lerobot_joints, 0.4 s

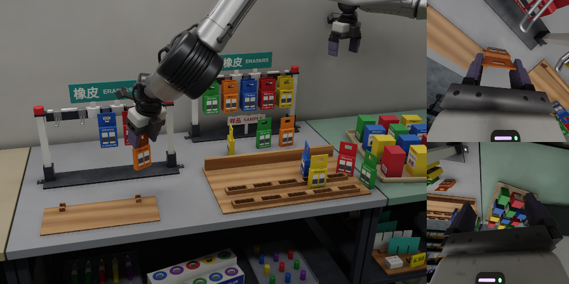R joints 20 49 -38 106 51 -91 32, 430 -329 1155, 0 1 -100, 8 -100 -1, 94. L joints -26 46 -3 100 31 -51 31, 306 493 1030, 33 10 -94, 28 -96 0, 52. Torso joints 719. Base. Camera -835 868 1583, 80 -42 -43, -46 -89 0
{"right_j1.pos": 20.3, "right_j2.pos": 49.0, "right_j3.pos": -37.7, "right_j4.pos": 106.1, "right_j5.pos": 50.9, "right_j6.pos": -90.6, "right_j7.pos": 32.1, "right_grip.pos": 100, "left_j1.pos": -26.1, "left_j2.pos": 46.5, "left_j3.pos": -2.7, "left_j4.pos": 99.7, "left_j5.pos": 31.4, "left_j6.pos": -51.2, "left_j7.pos": 31.5, "left_grip.pos": 55, "t1.pos": 719.3, "forward.pos": 0.0, "left.pos": 0.0, "turn_left.pos": 0.0}

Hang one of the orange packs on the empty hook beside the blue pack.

{"right_j1.pos": 20.3, "right_j2.pos": 49.0, "right_j3.pos": -37.7, "right_j4.pos": 106.1, "right_j5.pos": 50.8, "right_j6.pos": -90.7, "right_j7.pos": 32.2, "right_grip.pos": 100, "left_j1.pos": -23.5, "left_j2.pos": 62.5, "left_j3.pos": -8.7, "left_j4.pos": 86.8, "left_j5.pos": 61.9, "left_j6.pos": -37.4, "left_j7.pos": 0.3, "left_grip.pos": 50, "t1.pos": 719.3, "forward.pos": 0.0, "left.pos": 0.1, "turn_left.pos": 0.0}
